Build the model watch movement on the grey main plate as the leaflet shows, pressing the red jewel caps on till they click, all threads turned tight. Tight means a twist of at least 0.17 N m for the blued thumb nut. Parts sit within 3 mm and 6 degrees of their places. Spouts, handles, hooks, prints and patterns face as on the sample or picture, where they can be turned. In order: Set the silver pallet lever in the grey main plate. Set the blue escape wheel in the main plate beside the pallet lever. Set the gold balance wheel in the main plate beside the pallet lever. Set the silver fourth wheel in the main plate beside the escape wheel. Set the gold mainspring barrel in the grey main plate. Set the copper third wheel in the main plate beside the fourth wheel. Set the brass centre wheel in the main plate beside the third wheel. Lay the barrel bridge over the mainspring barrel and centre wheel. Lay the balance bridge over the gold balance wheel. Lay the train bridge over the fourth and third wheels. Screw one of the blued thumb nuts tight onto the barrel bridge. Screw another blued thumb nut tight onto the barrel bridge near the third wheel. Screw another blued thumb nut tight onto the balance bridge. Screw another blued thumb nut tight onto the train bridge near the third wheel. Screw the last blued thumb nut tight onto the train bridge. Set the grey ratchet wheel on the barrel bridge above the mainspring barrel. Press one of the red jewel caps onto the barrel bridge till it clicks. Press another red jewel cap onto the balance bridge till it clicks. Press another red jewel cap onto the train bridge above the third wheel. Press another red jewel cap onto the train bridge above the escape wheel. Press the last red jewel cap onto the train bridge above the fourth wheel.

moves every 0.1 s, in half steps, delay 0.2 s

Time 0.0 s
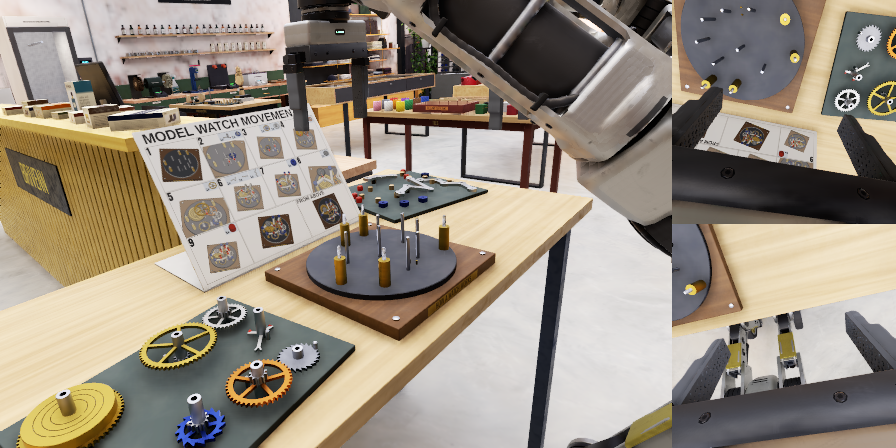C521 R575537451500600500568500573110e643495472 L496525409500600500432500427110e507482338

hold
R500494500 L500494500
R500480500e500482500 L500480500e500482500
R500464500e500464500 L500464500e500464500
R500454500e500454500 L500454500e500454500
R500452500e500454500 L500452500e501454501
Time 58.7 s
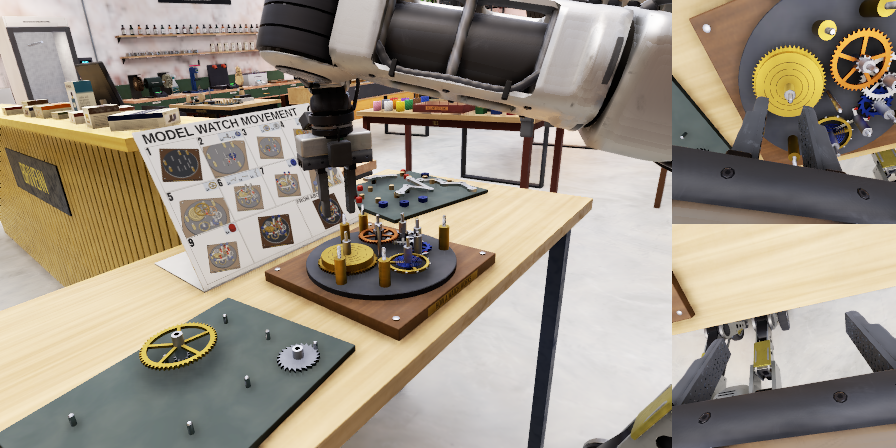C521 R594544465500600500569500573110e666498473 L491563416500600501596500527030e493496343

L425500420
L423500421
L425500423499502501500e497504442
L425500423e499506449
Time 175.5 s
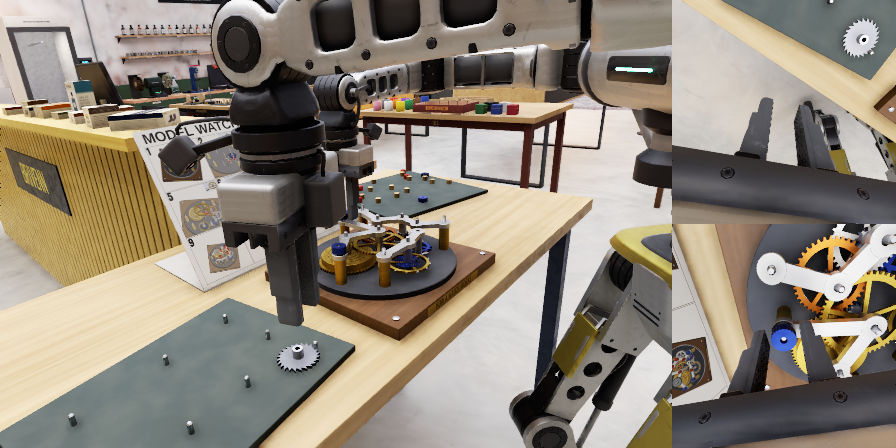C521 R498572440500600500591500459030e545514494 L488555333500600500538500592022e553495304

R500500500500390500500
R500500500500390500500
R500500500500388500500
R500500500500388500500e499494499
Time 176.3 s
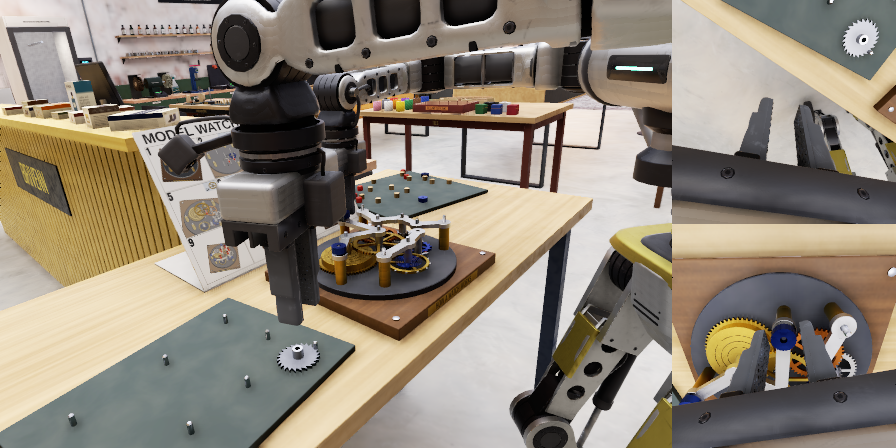C521 R498572440500600500523500597030e545514494 L488555333500600500538500592022e553495304

R500500500500388500500
R500500500500388500500
R500500500500414500500
R500500500500458500500
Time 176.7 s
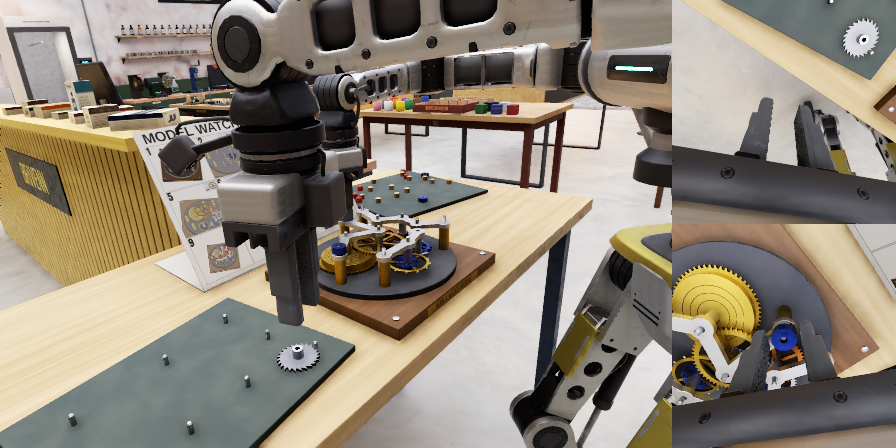C521 R498572440500600500452500588030e545514494 L488555333500600500538500592022e553495304

hold
hold
R500500500501500501470
hold
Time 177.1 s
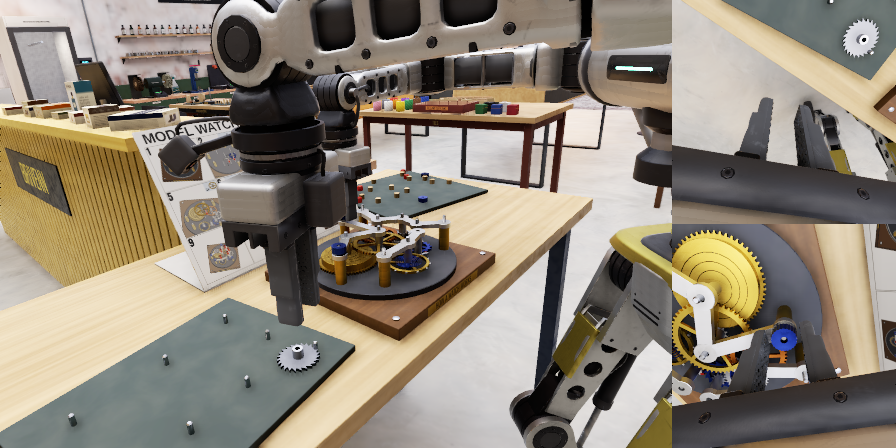C521 R498572440500600500437500577030e545515494 L488555333500600500538500592022e553495304

R500500500500500500500
hold
R500500500500526500500
R500500500500570500500
R500500500500600500500
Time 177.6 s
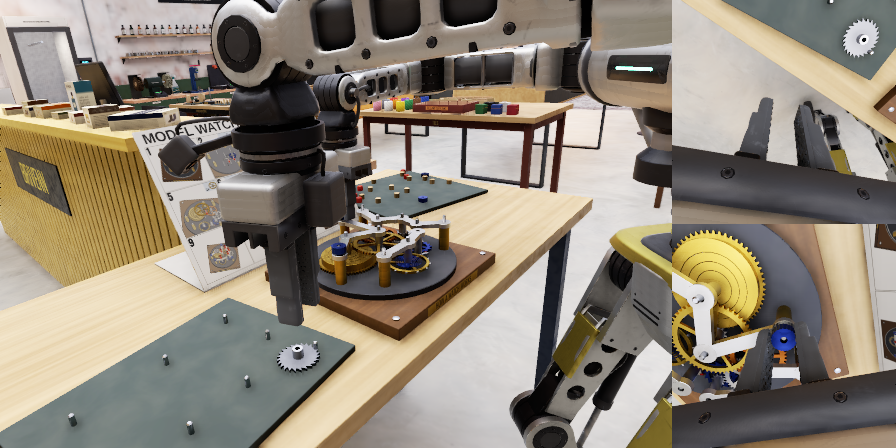C521 R498572440500600500438500579022e545514494 L488555333500600500538500592022e553495304

R500500500500608500500e499494499
R500500500500610500500
R500500500500612500500
R500500500500612500500
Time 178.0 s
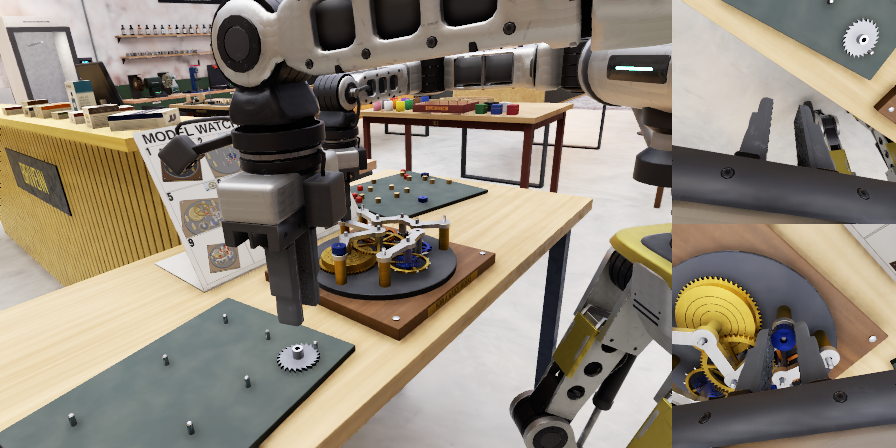C521 R498572440500600500506500600022e545514494 L488555333500600500538500592022e553495304

R500500500500612500500
R500500500500612500500
R500500500500612500500e500496503
R500500500500612500500
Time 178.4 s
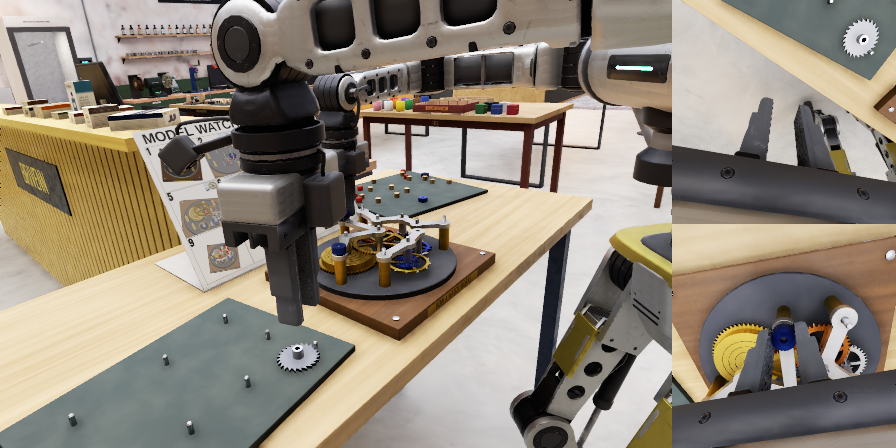C521 R498572440500600500578500563022e545514494 L488555333500600500538500592022e553495304

R500500500500610500500
R500500500500610500500
R500500500500612500500
R501500501500612500500
